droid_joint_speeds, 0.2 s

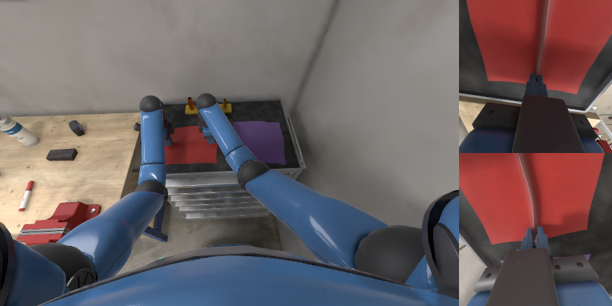R joints -27 44 59 0 -103 -64, 611 58 984, 0 0 -100, 100 1 0, 10. L joints 4 32 81 0 -113 -94, 608 257 984, 0 0 -100, -100 -1 0, 2. Torso joints 744. Base. Camera 102 -3 1656, 54 -3 -84, -5 -100 0

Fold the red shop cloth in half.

[0.00, 0.03, -0.05, 0.00, 0.01, 0.00, 0.99, 0.00, 0.02, -0.03, 0.00, 0.00, 0.00, 0.98, 0.001, 0.002, 0.000, 0.00]
